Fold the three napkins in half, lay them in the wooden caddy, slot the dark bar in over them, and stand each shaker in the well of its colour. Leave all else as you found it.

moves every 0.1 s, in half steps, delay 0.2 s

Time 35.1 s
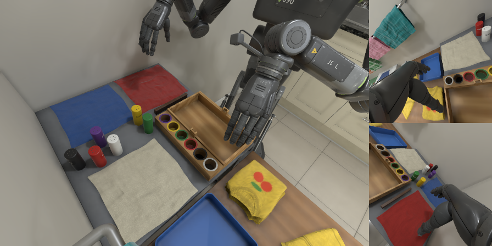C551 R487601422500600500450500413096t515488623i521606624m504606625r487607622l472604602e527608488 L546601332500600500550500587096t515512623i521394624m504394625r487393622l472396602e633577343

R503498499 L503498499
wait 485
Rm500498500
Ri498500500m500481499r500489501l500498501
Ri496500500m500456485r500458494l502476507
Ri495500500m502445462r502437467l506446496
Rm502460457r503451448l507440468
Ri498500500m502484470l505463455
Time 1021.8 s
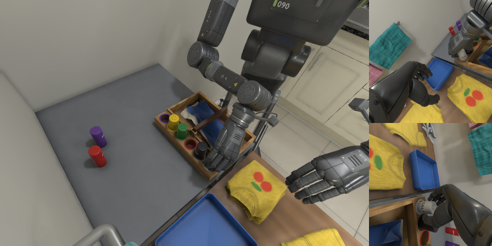C551 R537636323458590506487500401042t515518624i521576625m504576625r488576621l473579609e528606416 L582608296483598495594517528055t515488624i521418625m504418625r487417622l473415609e685565332

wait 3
R501484503t500499500i500501500m500501500r500501500
R501472503l500501500
R499464502t500499500i500501500m500501500
R496464502t500498500i500502500m500502500r500502500l500502500
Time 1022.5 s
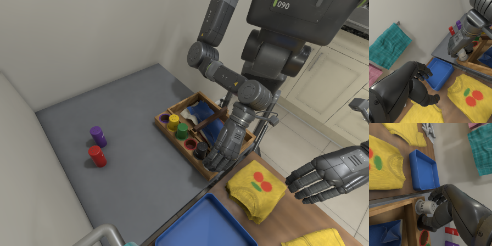C551 R537634323458590505487500401047t515516624i521578625m504578625r487579621l473580609e528606415 L582608296483598495594517528055t515488624i521418625m504418625r487417622l473415609e685565332

R493460500499502497500
R485462498t500498500i500502500m500502500r500502500l499502500
R467466493499504494500
R449472491499506490500l500501500
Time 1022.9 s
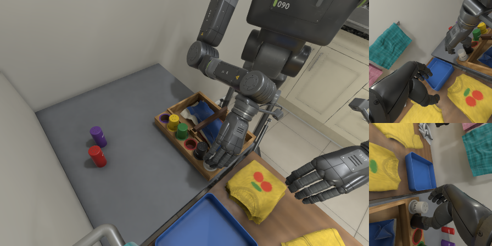C551 R536627323459591506487500401050t515514624i521580625m504580626r487580621l473582609e528604414 L582608296483598495594517528055t515488624i521418625m504418625r487417622l473415609e685565332

R440482490498508489500
R438490493498510492500e469486499
R436498497498510492500e453478503
R430498498498510492500e447476504
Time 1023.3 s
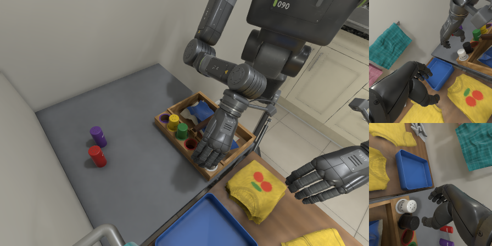C551 R527623321464593506483500402052t514513624i521581625m504581625r487581621l473584609e524602412 L582608296483598495594517528055t515488624i521418625m504418625r487417622l473415609e685565332

R425498499496510491500
R422498503496512491500t500499500i500501500m500501500r500501500
R420498503496512491500
R419498505496514491500
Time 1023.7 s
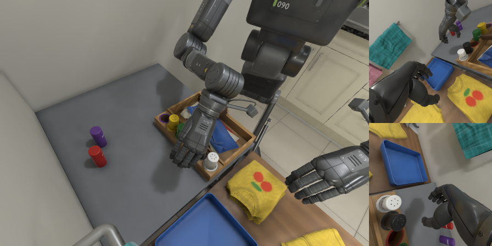C551 R513623320470595508476500403052t515513624i521581625m504581625r487581621l473584609e515598413 L581608296483598495594517528055t515488624i521418625m504418625r487417622l473415609e685565332

R415498507498514492500
R412500508497514493500
R411500509497514493500
R411500512495514492500l500501500
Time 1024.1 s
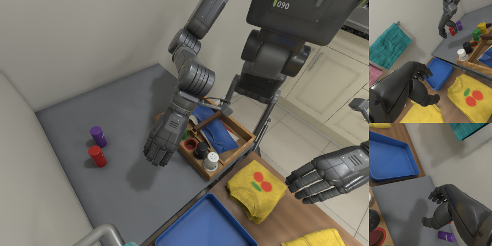C551 R496623321477597509467501406054t514512624i521581625m504582625r487582621l473584609e510596415 L582608296483598495594517528055t515488624i521418625m504418625r487417622l473415609e685565332

R416500513495512492500
R419500512495512492500
R420500510496512495500
R421500511496512495500
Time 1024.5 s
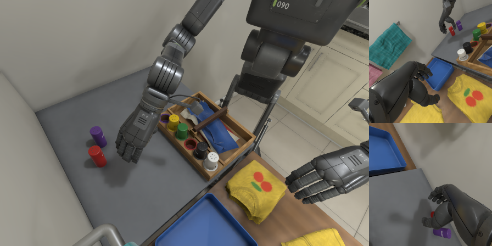C551 R479623322483598508458500409054t514512624i521581625m504582625r487582621l473585609e505594417 L581608296483598495594517528055t515488624i521418625m504418625r487417622l473415609e685565332

R429502511496512495500
R431502511496512495500
R438502508496510495500
R442502508496508495500
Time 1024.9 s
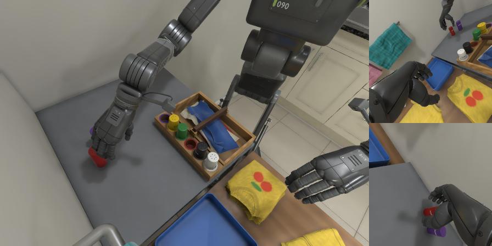C551 R464624324488599507451500413054t514512624i521581625m504582625r487582621l473585609e501590417 L581608296483598495594517528055t515488624i521418625m504418625r487417622l473415609e685565332

R448504507498508496500
R455510507498508496500
R461514506497506498500
R465516506497506498500
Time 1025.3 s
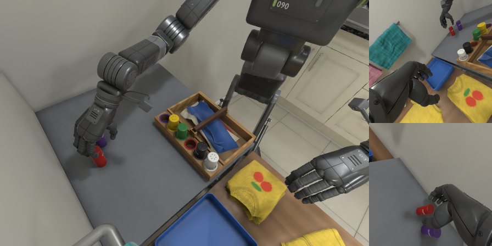C551 R453625325492600506445501416054t514512624i521581625m504582625r487582621l473585609e498587416 L581608296483599495594517528055t515488624i521418625m504418625r487417622l473415609e685565332

R470514507
R476510504498504499500
R486504503
hold
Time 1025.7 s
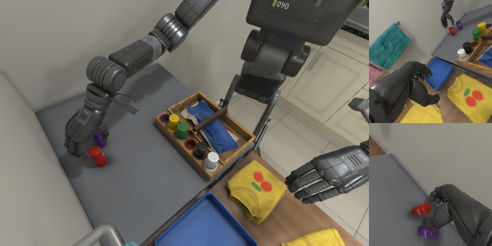C551 R446629326494600504443500418054t514512624i521581625m504582625r487582621l473585609e497584414 L581608296483599495594517528055t515488624i521418625m504418625r487417622l473415609e685565332

hold
R501502503l500499500
R501508503m500499500r500499500
R502514501
R502516501t501501500i500499500l500499500
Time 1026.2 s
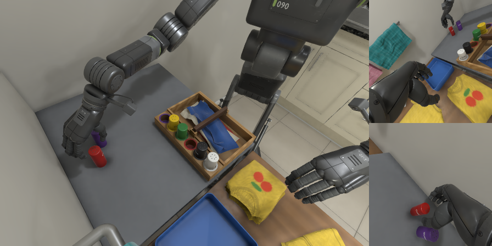C551 R445630326494600504442500419054t514512624i521581625m504582625r487582621l473584609e497584414 L581608296483598495594517528055t515488624i521418625m504418625r487417622l473415609e685565332

R502518501
R501518503r500499500l500499500
R502518501t500505500i500498500m500498500
R502516501t500501500i500499500
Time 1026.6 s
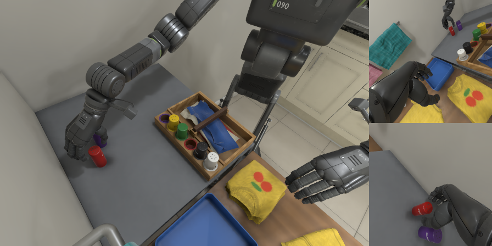C551 R445634326494600504442500419052t515513624i521581625m504581625r487581621l473583609e498584413 L581608296483599495594517528055t515488624i521418625m504418625r487417622l473415609e685565332

R502514501m500499500
R501510503
hold
hold
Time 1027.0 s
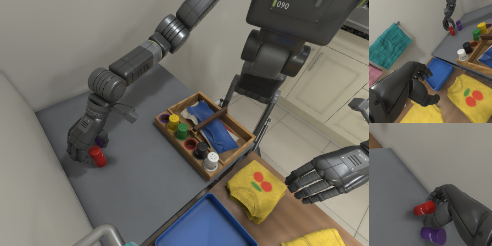C551 R445637326494600504442500419049t515515624i521580625m504579626r487580621l473583609e499585413 L581608296483599495594517528055t515488624i521418625m504418625r487417622l473415609e685565332

hold
Rt500501500i500499500m500499500r500496500l499496500
Rt500506500i500497500m500498500
Rt500502500i500498500r500498500l500498500
Rt500503500i500498500r500499500
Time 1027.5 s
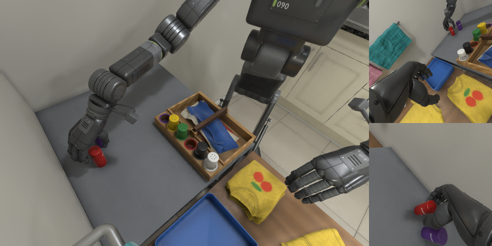C551 R445638326494600504442500419049t515515624i521579625m504579626r487578621l472580609e499585413 L581608296483599495594517528055t515488624i521418625m504418625r487417622l473415609e685565332

Rt500507499i500495499m500497499r500497500l500497500
Rt499500500i500499500m500499500
Rt500504500i500497500m500498500
Rt500498500i500499500m500498500
Rt500501500i500499500m500499500r500497500l500497500
